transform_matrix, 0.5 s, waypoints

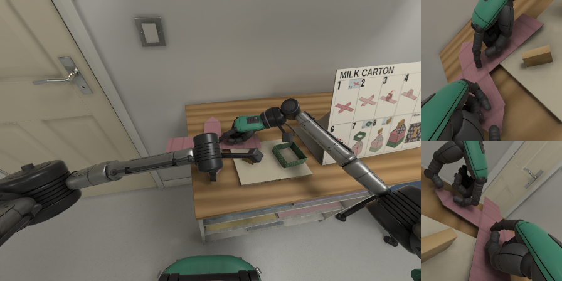R 525 -108 5, 5 28 -96, 12 95 28, 0, tips 32 78 95, 29 110 121, 5 40 64, -10 38 59, -22 37 55. L 401 -21 9, -11 1 -99, -99 4 11, 14, tips 17 -26 106, 17 -68 107, 6 -44 74, -10 -40 66, -21 -39 60. Base. Head -2 41. Camera 140 -3 450, 67 -2 -74, -3 -100 0
right matrix: -0.991 0.124 0.049 0.525 0.133 0.951 0.278 -0.108 -0.012 0.282 -0.959 0.005; gripper: 0.000; thumb: 0.032 0.078 0.095; index: 0.029 0.110 0.121; middle: 0.005 0.040 0.064; ring: -0.010 0.038 0.059; little: -0.022 0.037 0.055
left matrix: -0.044 -0.993 -0.109 0.401 -0.999 0.043 0.012 -0.021 -0.007 0.110 -0.994 0.009; gripper: 0.014; thumb: 0.017 -0.026 0.106; index: 0.017 -0.068 0.107; middle: 0.006 -0.044 0.074; ring: -0.010 -0.040 0.066; little: -0.021 -0.039 0.060
base: 0.000 0.000 0.000
head: -0.030 0.709

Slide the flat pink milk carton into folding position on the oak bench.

right matrix: -0.991 0.124 0.047 0.526 0.133 0.951 0.279 -0.108 -0.010 0.283 -0.959 -0.007; thumb: 0.033 0.078 0.095; index: 0.029 0.110 0.122
left matrix: -0.044 -0.993 -0.109 0.401 -0.999 0.043 0.011 -0.021 -0.006 0.110 -0.994 -0.006; thumb: 0.017 -0.026 0.105; little: -0.020 -0.039 0.060
head: -0.033 0.709
